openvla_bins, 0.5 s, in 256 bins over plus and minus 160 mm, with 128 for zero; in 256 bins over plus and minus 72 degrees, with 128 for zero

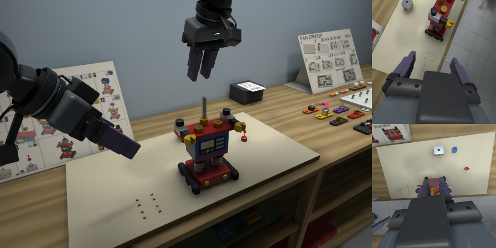R 31 -122 536, -15 69 71, 85 -27 45, 27. L -123 24 400, 52 47 72, 65 33 -68, 90. Base. Camera 430, -4 -88 -47

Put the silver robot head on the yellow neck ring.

108 133 207 126 134 129 182 128 128 128 128 128 128 244 128 128 128
